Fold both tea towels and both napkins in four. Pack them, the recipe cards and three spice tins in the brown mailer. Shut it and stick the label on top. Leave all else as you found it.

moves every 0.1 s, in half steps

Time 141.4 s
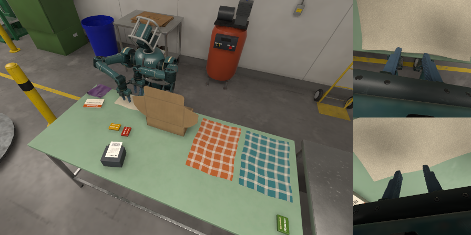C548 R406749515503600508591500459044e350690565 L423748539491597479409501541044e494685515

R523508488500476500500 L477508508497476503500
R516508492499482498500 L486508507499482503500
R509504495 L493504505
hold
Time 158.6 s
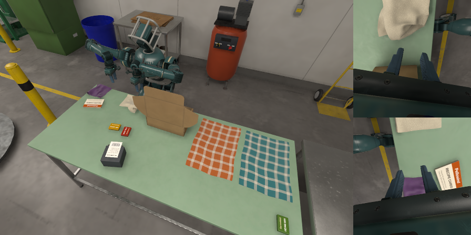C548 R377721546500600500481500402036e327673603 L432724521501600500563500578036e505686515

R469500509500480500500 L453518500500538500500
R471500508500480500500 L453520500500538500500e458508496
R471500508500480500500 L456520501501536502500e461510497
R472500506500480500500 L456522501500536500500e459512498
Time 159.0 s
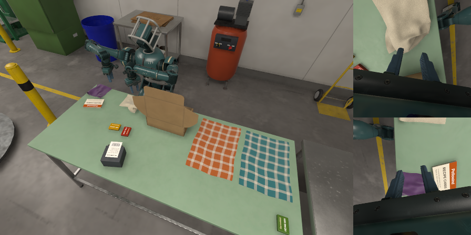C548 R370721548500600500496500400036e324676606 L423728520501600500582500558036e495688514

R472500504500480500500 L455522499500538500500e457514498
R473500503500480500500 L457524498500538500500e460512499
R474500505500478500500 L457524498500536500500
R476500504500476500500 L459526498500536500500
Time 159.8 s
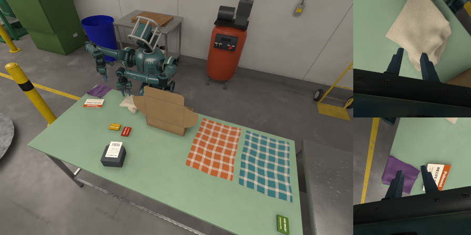C548 R359721549500600500533500405036e320682611 L404739519500600500600500508036e478695514

R471506497500462500500e494510508 L453536493500538500500
R473506497500464500500e496506508 L458536494500538500500
R477506495500464500500 L464536494498538501500
R482506496500462500500 L471536495498538501500
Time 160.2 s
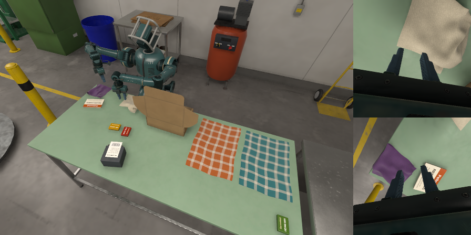C548 R354722548500600501557500418036e318684613 L395747517501600500598499480036e469700516

R486506496498462501500 L482534496501534502500
R490506497498462501500 L491532499501520502500e494512500
R492504496500462500500 L497530499500508500500
R492504496500464500500 L498528501
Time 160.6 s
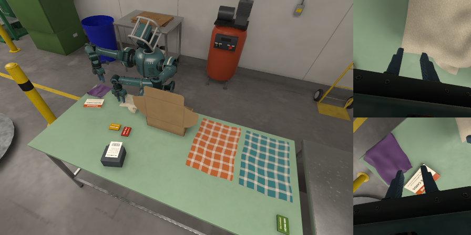C548 R351724547500600500577500436036e318686613 L393753517501600500594499465036e467703516

R495504498500464500500 L498528501
R496504499500466500500 L500524500
R497502499500470500500 L500520500
R497502499500476500500 L500516500
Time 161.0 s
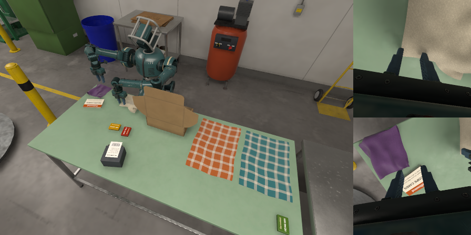C548 R350724547500600500590500457036e317687612 L393759517501600500593499464036e467706516

R499500498500482500500 L500512500
R500500500 L500506500
hold
hold
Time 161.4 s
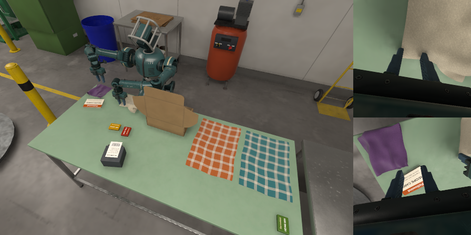C548 R350724547500600501593500464036e317688612 L393760517501600500593499465036e467706516

hold
L500502500
L500504500
L500506500
hold
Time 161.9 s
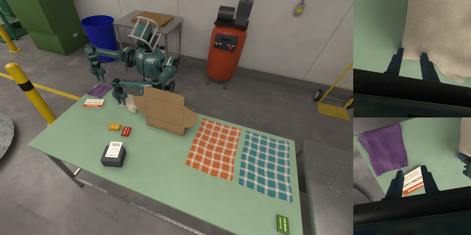C548 R350724547500600501593500464036e317688612 L393761517501600500593499465036e467707516

L500504500
L500504500
L500506500
L500506500
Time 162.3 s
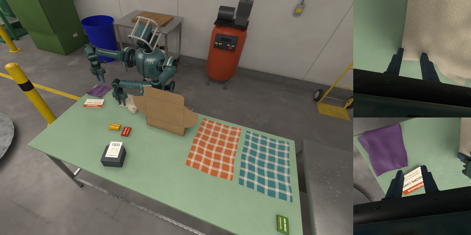C548 R350724547500600501593500464036e317688612 L392762517501600500593499465036e467707516

hold
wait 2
L500504500500500500492
hold
hold
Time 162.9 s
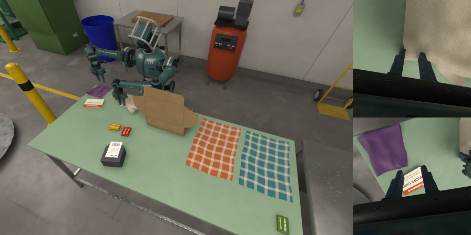C548 R350724547500600500593500464036e317688612 L392762517501600499593499464029e467707516

hold
L502504499500500500494
hold
hold
L500506500
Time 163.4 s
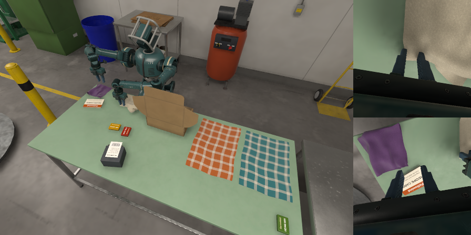C548 R350724547500600500593500464036e317688612 L393762517500600500593500464023e467707516

L500506500500500500494
L500504500
hold
hold
L500504500500500500493
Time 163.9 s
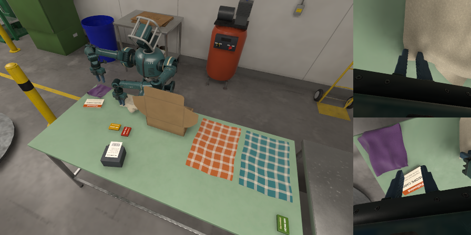C548 R350724547500600500593500464036e317688612 L392762517500600500593500464018e467708516

hold
hold
hold
L502506499500500500495
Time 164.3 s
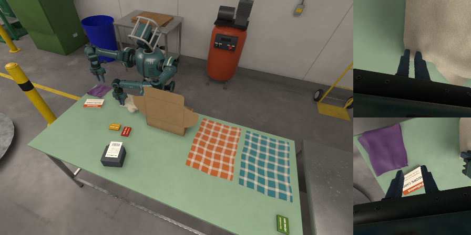C548 R350724547500600500593500464036e317688612 L392762517500600500593500464008e467708516

hold
L502504499500500500497
hold
hold
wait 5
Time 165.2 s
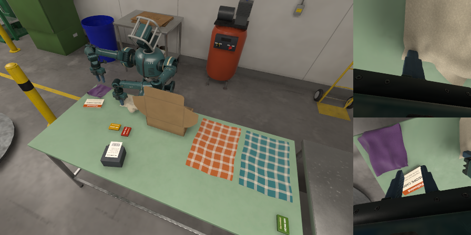C548 R350724547500600500593500464036e317688612 L393762517500600500593500464000e467708516

L499500498500500500520
L499496498
L500490500
L500488500500500500535
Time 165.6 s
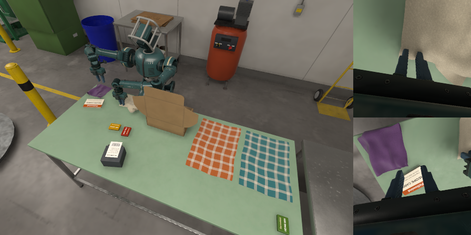C548 R350724547500600501593500464036e317688612 L392761517500600500593500464021e467707516

L505492496
L508498493
L511500490
L509502490
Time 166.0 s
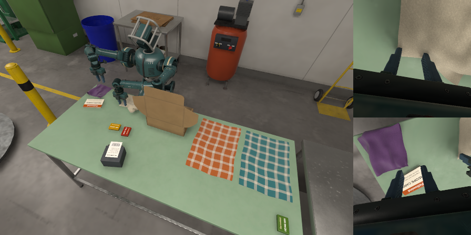C548 R350724547500600501593500464036e317688612 L394760515500600500593500464043e469707515

L506504492
L503506497
hold
hold
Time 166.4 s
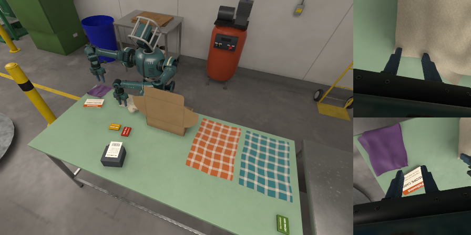C548 R350724547500600501593500464036e317688612 L395761515500600500593500464043e470707515

hold
L499502498
L499504498
L500508500
L501508502
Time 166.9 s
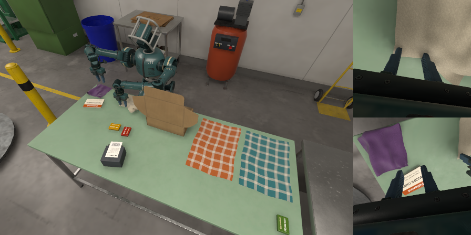C548 R350724547500600501593500464036e317688612 L395762515500600500593500464043e470708515

L500508500
L500510500
hold
L500508500501500502497
L500508500501500502490
hold
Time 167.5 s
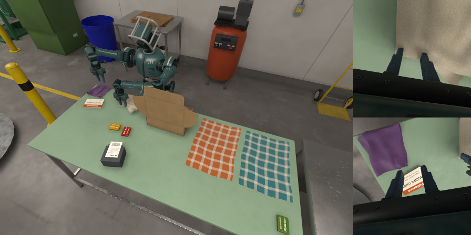C548 R350724547500600500593500464036e317688612 L395762515500600499593500464033e470708515

L498508501502500499509
hold
hold
hold
hold
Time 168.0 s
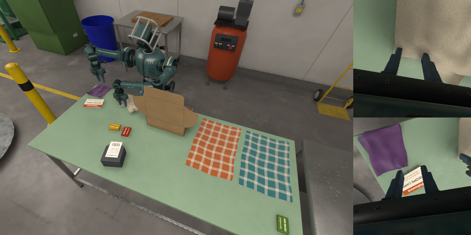C548 R350724547500600500593500464036e317688612 L395762515500600500593500464042e469708515

hold
hold
L502508499
L502508499500500500500
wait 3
L502508499500500500493
hold
hold
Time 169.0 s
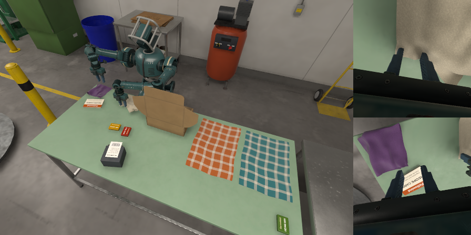C548 R350724547500600500593500464036e317688612 L395762515501600500594499465035e469708515

hold
L501508502500500500494
hold
hold
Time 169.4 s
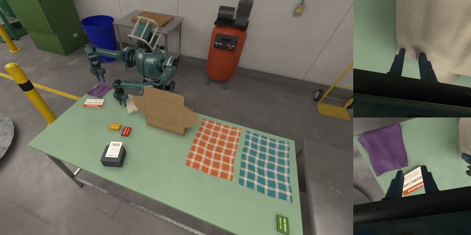C548 R350724547500600500593500464036e317688612 L395762515501600499594499465030e469708515

hold
L500508500500500500493
hold
hold
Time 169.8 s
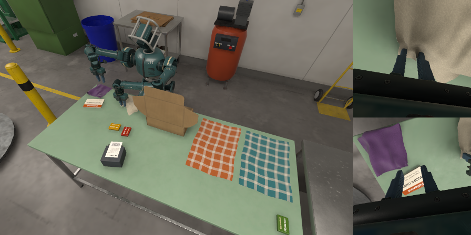C548 R350724547500600500593500464036e317688612 L395762515501600499594499465023e469708515

hold
L498506501501500502494
hold
L500508500
hold
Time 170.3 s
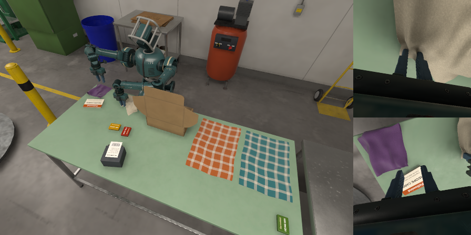C548 R350724547500600500593500464036e317688612 L395762515500600499594499465018e469708515

L500508500500500500493
hold
hold
hold
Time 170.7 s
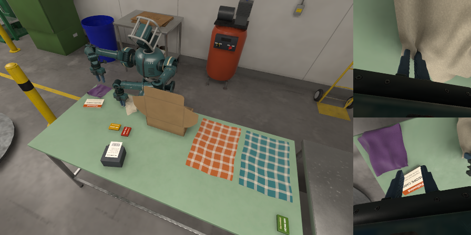C548 R350724547500600500593500464036e317688612 L395762515501600499594499465011e469708515

L499508503500500500496
hold
L500508500500500500497
L500508500
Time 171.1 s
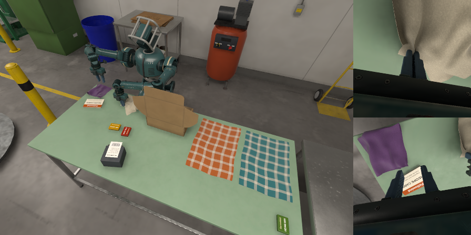C548 R350724547500600500593500464036e317688612 L395762515501600499594499465003e469708515

hold
hold
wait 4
R499502498500498500506 L501492502
R501504496 L503474503
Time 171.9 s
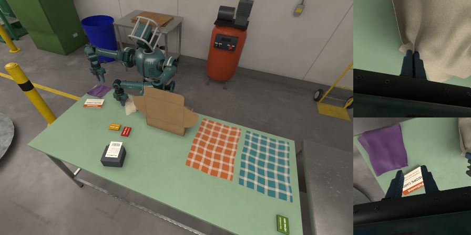C548 R350724547500600500593500464040e317688612 L395761515501600499594499465002e469708515

R503506490 L506454504
R507508489 L510442503501496502500
R511512488 L516442503500484500500
R516514486 L522444503500472500500
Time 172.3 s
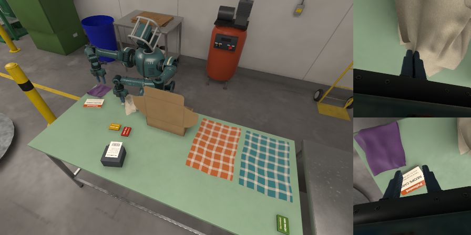C548 R351726545500600501594500465042e318688610 L397750515500600499595500469002e471703515

R525514481e509490478 L530450502500464500500
R532516476 L540452501502462499500
R536516475 L544458499502462499500e540470494
R538518474 L546462499500462500500
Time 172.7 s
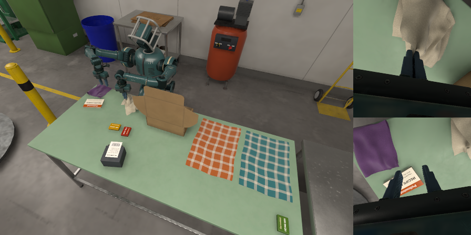C548 R358729540500600501594500465042e320686605 L404740516500600500600500495002e478697514

R538516476 L545468497500460500500
R536516477 L545476495500460500500
R536516477500502500500 L543480495500462500500
R536516477 L540482494499462498500
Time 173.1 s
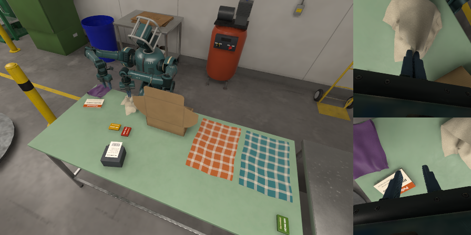C548 R365733535500600501593500464042e323686597 L414735515500600499597500523002e487694513

R536514477 L540486494501462497500
R534512477 L540488494502462499500
R536514477 L540488492500462500500
R536514477 L540488492498464501500
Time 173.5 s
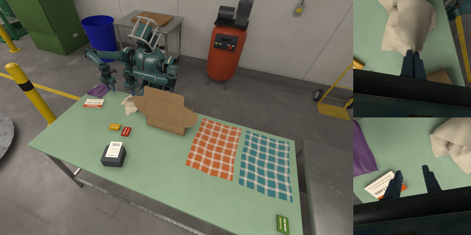C548 R373736531500600501593500464042e327685590 L422732514500600500587500549002e495693512

R534512477 L538492493500466500500e537490504
R531510481 L534496494500468500500
R526508484e518494479 L528498494500476500500
R518506490 L520498495500484500500
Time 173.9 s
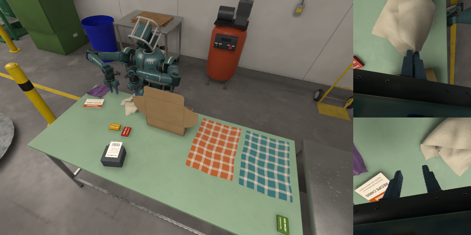C548 R380738526500600501593500464042e331685584 L429731513500600499574500567002e502691513

R509502495 L509500497502490499500
hold
R500500500
hold
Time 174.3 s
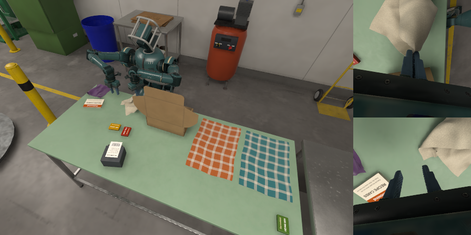C548 R381738526500600500593500464042e332685584 L430731512500600500571500570002e503691513

hold
R511502488501506502500 L500500500
R522506473501516502500
R534510458500524500500
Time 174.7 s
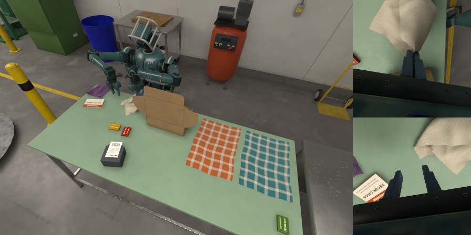C548 R384739522500600501590501457042e335684581 L430731512500600500571500570002e503691513

R540514452500530500500
R542518449498532501500
R543520447498534501500
R541522447498532501500
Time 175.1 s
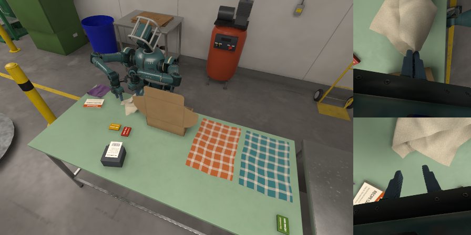C548 R393743512500600500578501438042e344685571 L430731512500600500571500570002e503691513

R540526450500532500500
R541528447500530500500
R542530445497528499500
R541536447498526501500
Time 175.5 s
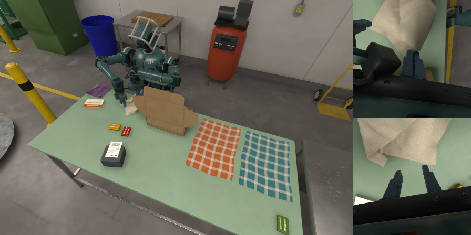C548 R401749501500600500564500423042e355688563 L430731512500600500571500570002e503691513

R533540456498524501500
R522546471500518500500
R509546484499510498500
R502540493
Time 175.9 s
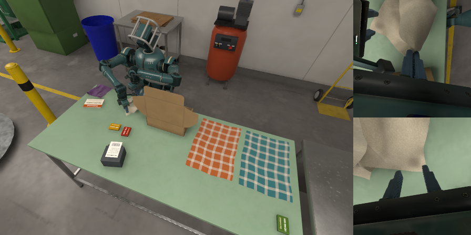C548 R405758496500600501555501416042e363694558 L430731512500600500571500570002e503691513

R501532497
R500518500
hold
hold
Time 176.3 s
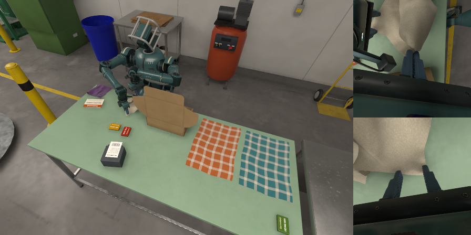C548 R405761496500600500555500416042e363696557 L430731512500600500571500570002e503691513

hold
R500500500
R500504500
R500506500
R500508500
R500508500
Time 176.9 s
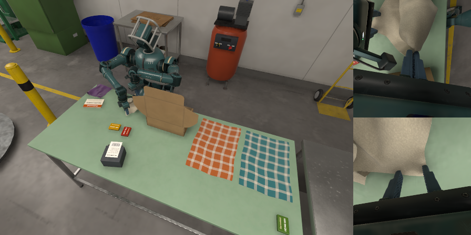C548 R405762496500600500555500416042e363697557 L430731512500600500571500570002e503691513

R500508500
R500510500
hold
hold
R500508500
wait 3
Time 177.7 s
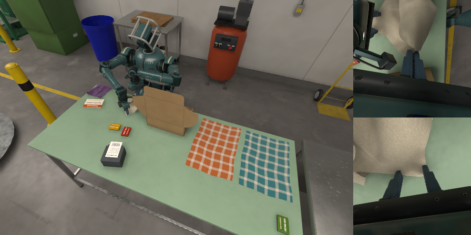C548 R405763496500600500555500416042e363697557 L430731512500600500571500570002e503692513

R500508500501500502500
hold
hold
hold
hold
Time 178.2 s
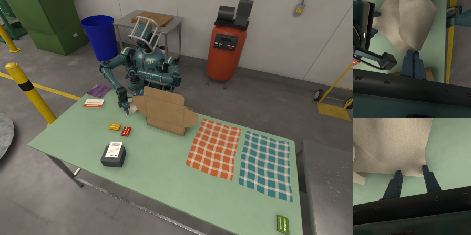C548 R405763496499600500555501416042e363697557 L430731512500600500571500570002e503692513

R500508500502500499492
hold
hold
hold
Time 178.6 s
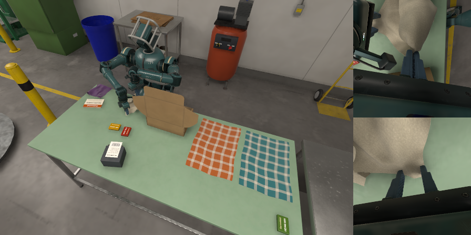C548 R405763496500600501555501416034e363697557 L430731512500600500571500570002e503691513

R499508503500500500495
hold
hold
hold
